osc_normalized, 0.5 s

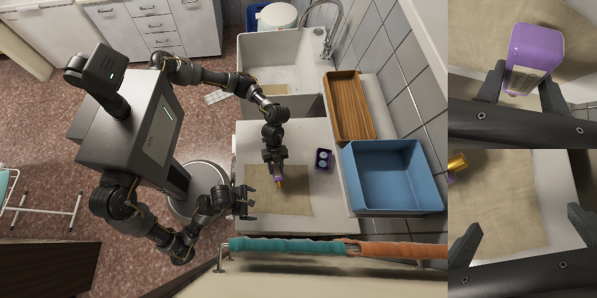R 479 -155 106, 57 8 -82, 15 -99 0, 110. L 567 23 69, 19 -54 -82, 94 34 0, 42. Base. Camera 486 -294 1042, -18 37 -91, 98 17 -12

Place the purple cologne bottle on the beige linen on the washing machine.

[0.000, 0.000, 0.000, 0.000, 0.000, 0.000, -1.00, -0.097, -0.265, -0.068, 0.006, -0.001, -0.263, 0.33, 0.000, 0.000, 0.000]
